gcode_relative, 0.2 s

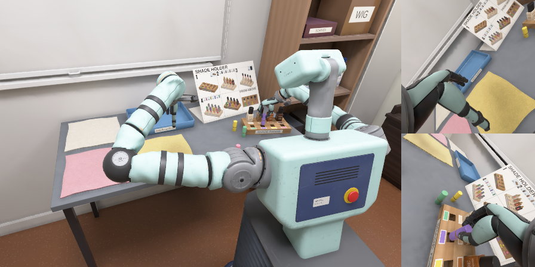R 608 -143 97, 0 0 -100, 65 76 0, 13, tips 13 27 104, 18 52 105, 3 54 105. L 450 364 231, 0 0 -100, -100 0 0, 81, tips 13 10 103, 18 -89 104, 3 -89 105. Base. Camera -341 476 707, 79 -23 -56, -25 -97 4

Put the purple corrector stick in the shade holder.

T1 G91 G1 X0.1 Y0.1 Z-2.7 A-0.3 B0.0 C0.0 S0.0
